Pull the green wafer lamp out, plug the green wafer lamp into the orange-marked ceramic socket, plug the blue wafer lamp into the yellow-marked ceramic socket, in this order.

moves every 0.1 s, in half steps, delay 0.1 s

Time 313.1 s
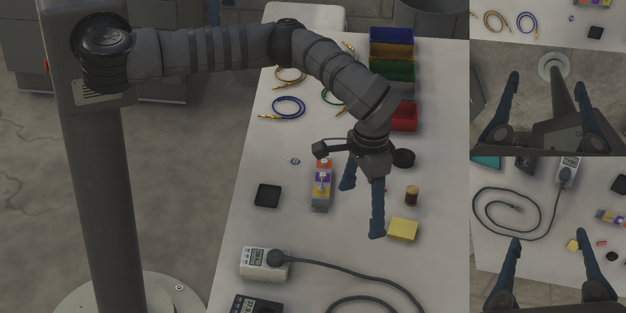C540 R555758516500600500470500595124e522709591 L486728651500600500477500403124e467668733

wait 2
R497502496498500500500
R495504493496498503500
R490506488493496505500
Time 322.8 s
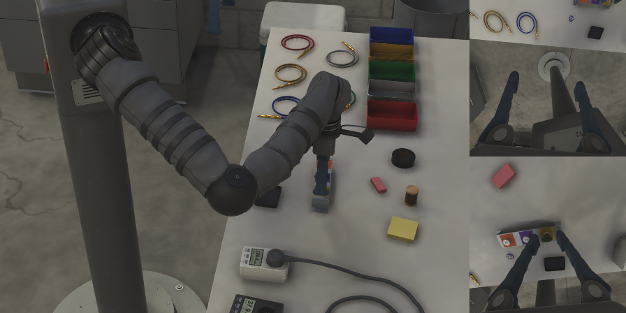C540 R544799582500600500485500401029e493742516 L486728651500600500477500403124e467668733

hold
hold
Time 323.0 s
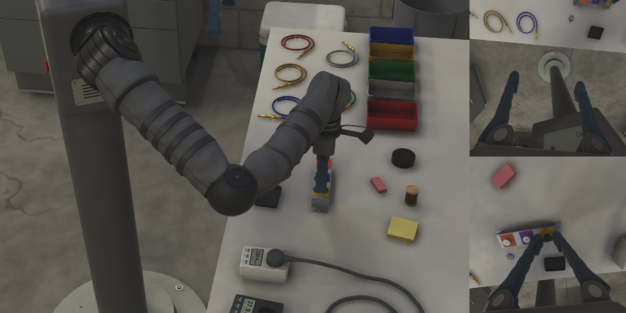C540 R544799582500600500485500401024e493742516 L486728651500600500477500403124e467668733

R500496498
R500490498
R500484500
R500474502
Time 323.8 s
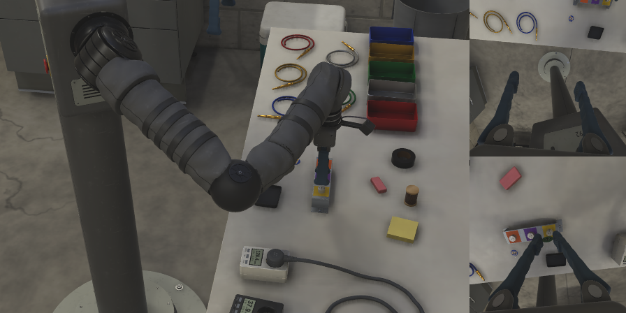C540 R544794584500600500485500401024e494740517 L486728651500600500477500403124e467668733

R515494601
R517498603
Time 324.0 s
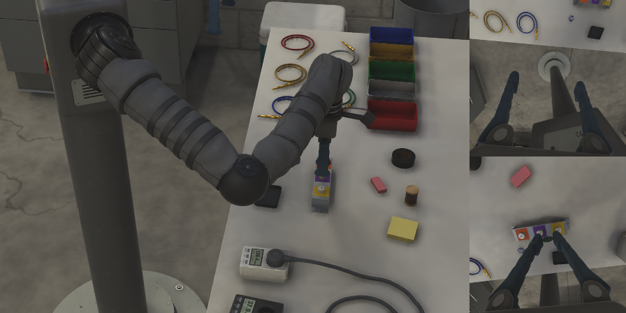C540 R545793591500600500485500401024e498740521 L486728651500600500477500403124e467668732

R514508587
R510514565
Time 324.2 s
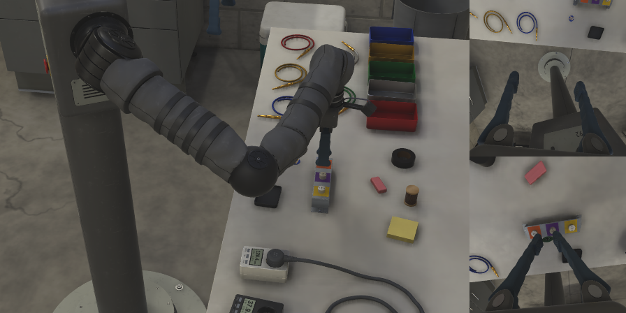C540 R547793600499600499485499401024e503741528 L486728651500600500477500403124e467668732

R506516540
R502514520
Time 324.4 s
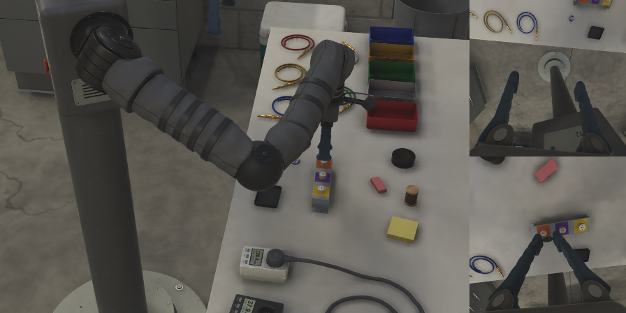C540 R547794605499600499485499401024e506742534 L486728651500600500477500403124e467668732

R501510506
hold
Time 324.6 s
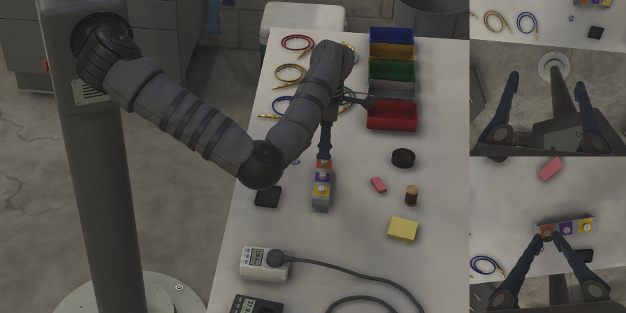C540 R547795607500600500485500401024e506743536 L486728651500600500477500403124e467668732

R500504500
hold
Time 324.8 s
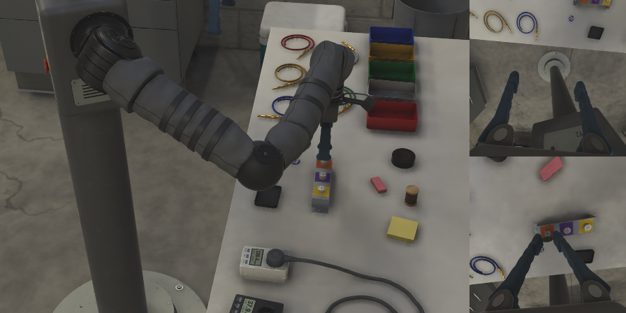C540 R547795607500600500485500401024e506744536 L486728651500600500477500403124e467668733

hold
hold
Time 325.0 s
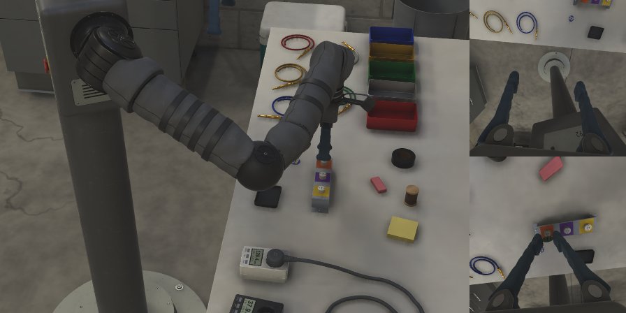C540 R547796607500600500485500401024e506744536 L486728651500600500477500403124e467668733

hold
R500502500496498501500
R502504500492498500500
R502506502
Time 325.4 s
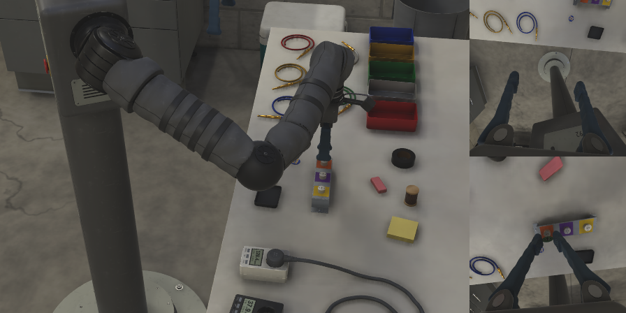C540 R547796607500600499486499401024e506744536 L486728651500600500477500403124e467668733

R500506502
R500508500498500500500
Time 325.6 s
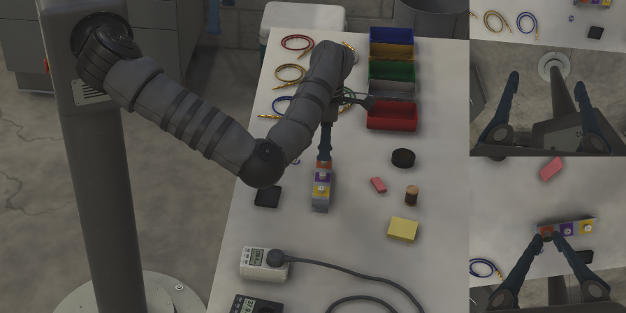C540 R548796607500600496486496401024e507744537 L486728651500600500477500403124e467668733

R500510498
R500510500
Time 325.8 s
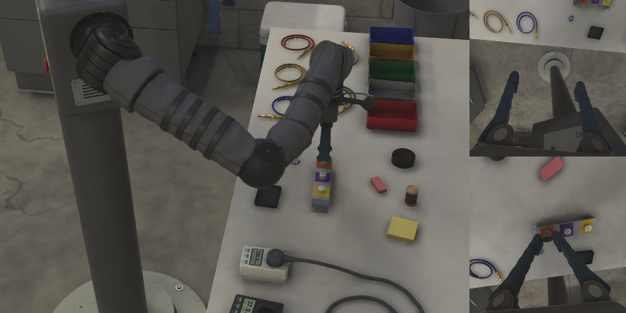C540 R548797607500600496486496401024e507744537 L486728651500600500477500403124e467668733

R500510500
R500512500
